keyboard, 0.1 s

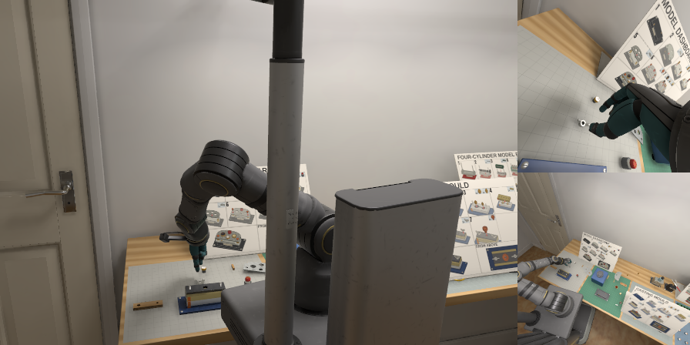R -163 588 1085, 1 100 0, 11 0 99, 15, tips 12 20 104, 13 58 105, 5 37 63. Base. Camera 1472, 0 27 96, 100 -1 0

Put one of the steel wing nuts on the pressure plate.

> d1 f7 s1 q3
